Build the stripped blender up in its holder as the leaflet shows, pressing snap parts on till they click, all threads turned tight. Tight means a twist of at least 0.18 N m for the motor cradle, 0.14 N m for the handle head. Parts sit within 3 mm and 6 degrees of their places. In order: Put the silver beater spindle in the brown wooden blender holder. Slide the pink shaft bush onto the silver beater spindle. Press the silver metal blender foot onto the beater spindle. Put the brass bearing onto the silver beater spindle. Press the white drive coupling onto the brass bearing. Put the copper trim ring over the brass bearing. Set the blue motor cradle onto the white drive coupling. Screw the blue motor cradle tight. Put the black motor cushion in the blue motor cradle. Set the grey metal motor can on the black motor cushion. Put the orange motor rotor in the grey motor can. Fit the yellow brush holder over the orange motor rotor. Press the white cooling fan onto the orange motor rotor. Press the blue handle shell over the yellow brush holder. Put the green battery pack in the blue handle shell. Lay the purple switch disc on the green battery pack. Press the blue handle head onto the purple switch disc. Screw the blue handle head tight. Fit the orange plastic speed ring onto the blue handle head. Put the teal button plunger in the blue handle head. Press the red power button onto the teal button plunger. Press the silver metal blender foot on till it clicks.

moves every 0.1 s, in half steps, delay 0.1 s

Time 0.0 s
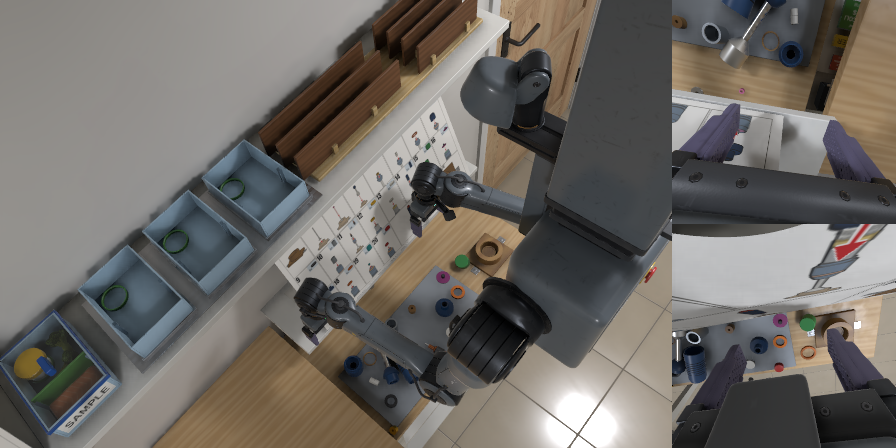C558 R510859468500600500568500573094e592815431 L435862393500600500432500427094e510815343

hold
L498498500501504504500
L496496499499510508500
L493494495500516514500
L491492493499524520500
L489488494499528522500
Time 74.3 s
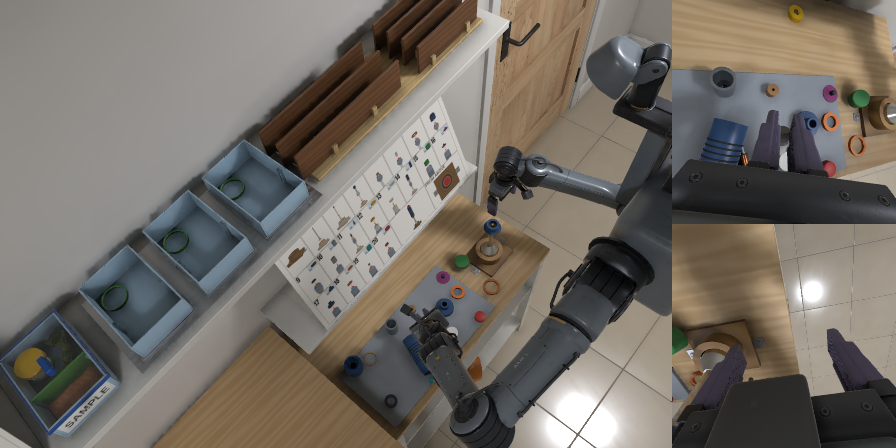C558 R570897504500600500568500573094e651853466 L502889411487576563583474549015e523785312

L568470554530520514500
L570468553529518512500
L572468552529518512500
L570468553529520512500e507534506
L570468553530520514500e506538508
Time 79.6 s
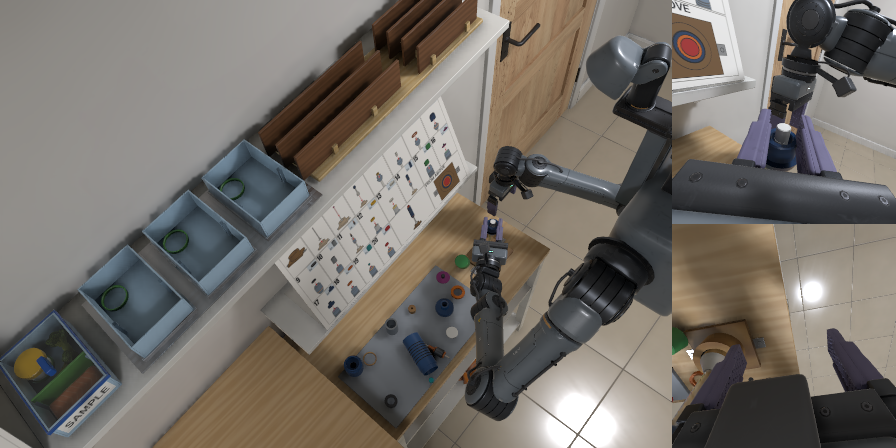C558 R570897504500600500568500573094e651853466 L557870472522500597597500478031e534831338

L498506468484500504540
L496540450471500508540
L495562441466500508539
L495570441464500508500
L497574441464500508500
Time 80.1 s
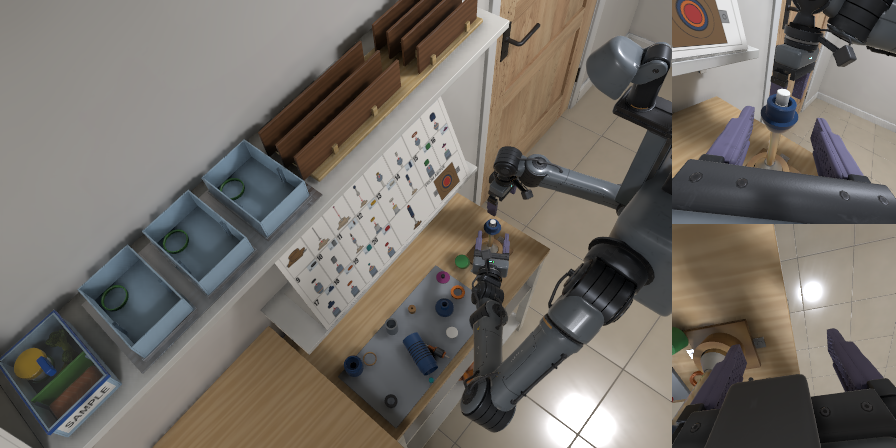C558 R570897504500600500568500573094e651853466 L556879459521526594598500478075e531822329

L494572440464500508500
L493574438463500509500
L493574438463500509500
L493572438463500509500
L492570440464500507500
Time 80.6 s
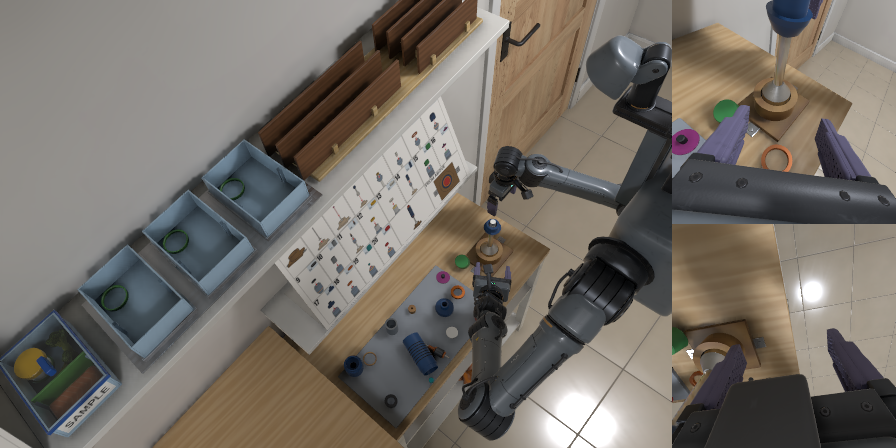C558 R570897504500600500568500573094e651853466 L555898444518555582598500478075e529818325

L494556450472500505500
L496540465478500505500
L499522483
L498506496
hold
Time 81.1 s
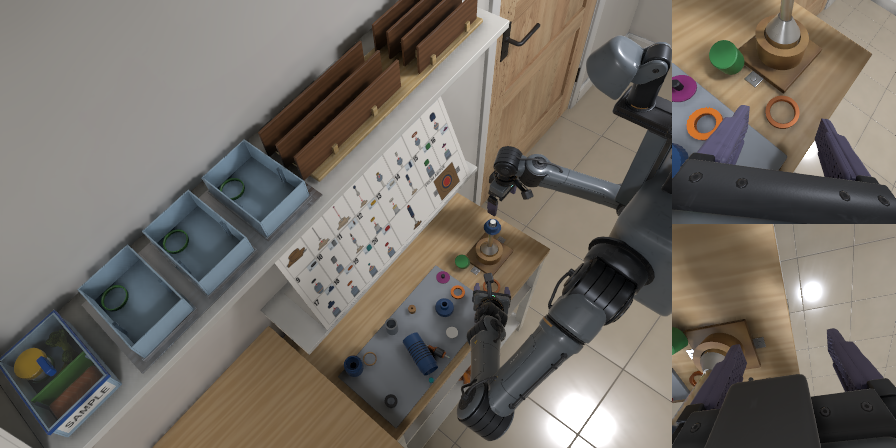C558 R570897504500600500568500573094e651853466 L553909434516570569598500478075e528817325

hold
L505512511
L507526523
L509540533498500501500
L509546537
L508538534
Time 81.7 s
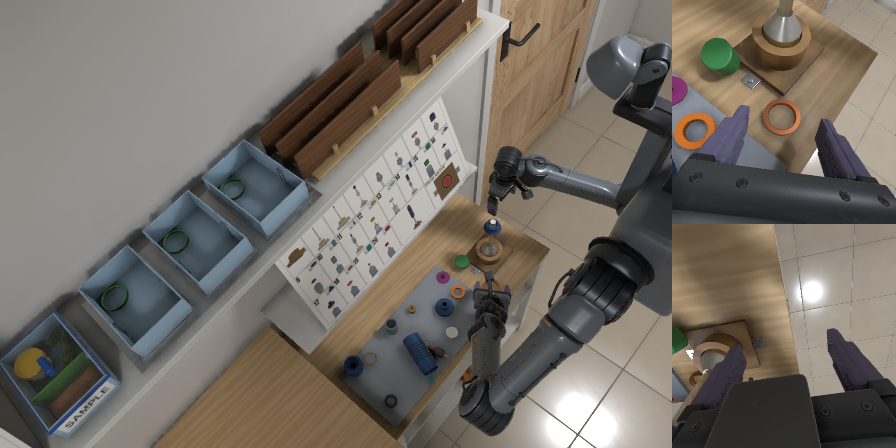C558 R570897504500600500568500573094e651853466 L555914438516571569598500478075e530822329

L506528524
L504518514
L501512508
L500506506
hold
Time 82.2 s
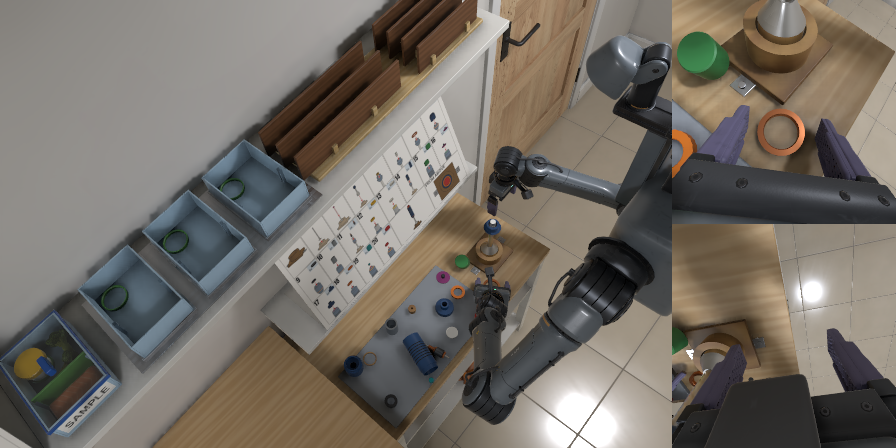C558 R570897504500600500568500573094e651853466 L556921445516571569598500478075e533829335

hold
L499500498500500500460
L499500498500500500460
L500500500500500500460
hold
hold
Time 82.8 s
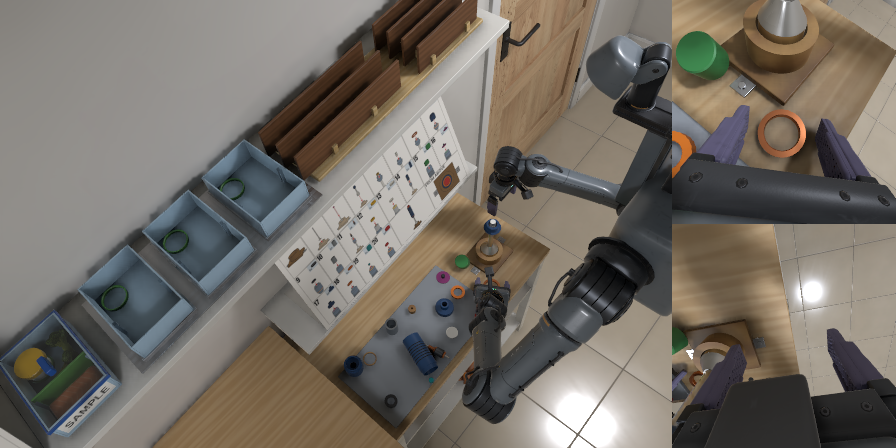C558 R570897504500600500568500573094e651853466 L556922445516571569598500478071e533829336

L500500500500500500460
L500500500500500500460
L500500500500500500490
L500500500500500500490
L500500500500500500490
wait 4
L500490500
L500476500
